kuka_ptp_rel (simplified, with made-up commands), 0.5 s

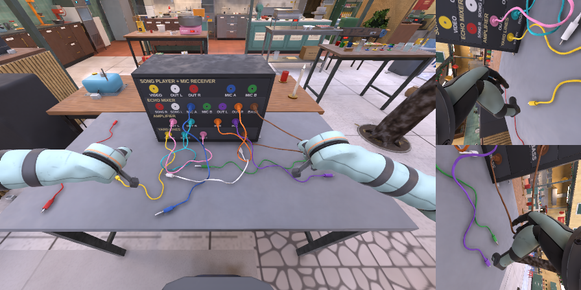R joints 49 68 -36 129 75 -123 85, 494 -311 127, 5 -49 -87, 100 7 2, 47, tips 13 2 101, 12 88 102, 6 35 60. L joints 86 85 -87 134 68 -102 99, 475 330 117, 6 52 -85, -100 4 -5, 13, tips 14 -21 91, 14 -58 92, 6 -37 62. Torso joints 199. Base. Head 0 35. Camera 176 0 521, 70 0 -71, 0 -100 0

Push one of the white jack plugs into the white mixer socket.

R: PTP_REL {A1 0.96, A2 -1.83, A3 1.98, A4 -3.08, A5 0.17, A6 4.73, A7 -1.94}
R: GRIP(53.6)
R: SET_thumb({thumb_x -0.9, thumb_y -2.8, thumb_z 0.2})
R: SET_index({index_x -0.3, index_y -3.7, index_z 1.5})
R: SET_middle({middle_x -1.1, middle_y 2.1, middle_z 3.3})
L: PTP_REL {A1 0.01, A2 -0.07, A3 -0.01, A4 -0.08, A5 0.02, A6 0.00, A7 -0.02}
L: GRIP(13.6)
SET_base({forward 0.1, left 0.1, turn_left 0.05})
